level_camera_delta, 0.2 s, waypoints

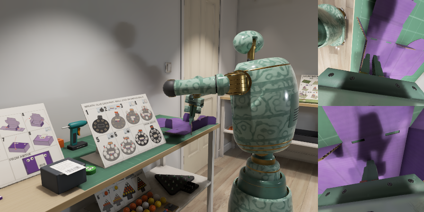R 218 432 1663, -14 97 -18, 78 0 -62, 0. L 208 341 1524, -12 98 13, -78 -17 61, 9. Base. Camera 1249, 0 18 98, 100 1 0

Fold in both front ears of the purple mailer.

R501511499500500499501 L516506442502500495494 B500500500
